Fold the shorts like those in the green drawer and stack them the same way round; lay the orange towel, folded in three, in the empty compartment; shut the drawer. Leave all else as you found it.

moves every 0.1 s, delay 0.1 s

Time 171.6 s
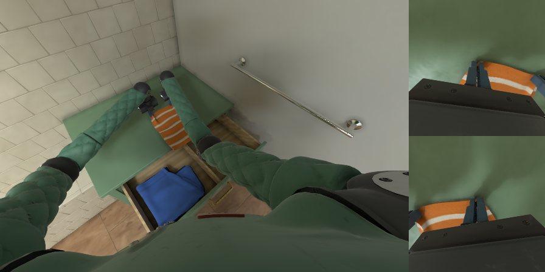C556 R443695441492599509574500567004e508645323 L415694416493599508575500567004e370635294

R509473490510500509500e517519485 L509474489510501509500
R510475489510500509500e524518490 L510475489509502509500
R511477489509499509500e521518487 L511477489509502508500
R512478488509499509500e516518483 L512478488510502508500
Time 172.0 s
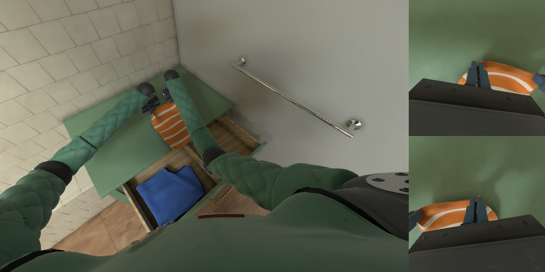C556 R446684438480596522574500567004e515656315 L418684412481596522575500566004e365635291

R512479487510500509500 L512480487510502509500
R513481486510500509500 L512480486510502509500
R515482484510499509500 L514481484510502508500
R515482483509499509500 L515482484510502508500e497498498
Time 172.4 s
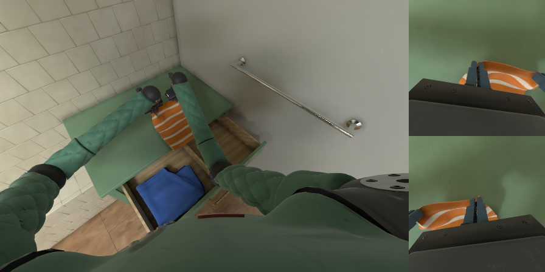C556 R451675432468588535574500567004e522665304 L422675407470588537577500563004e362634287

R516483482509499509500 L516482483510503508500
R517483482510500509500 L517483483510503508500
R517485482510500508500 L517485482510502508500
R517486482510499508500 L518486481510502508500
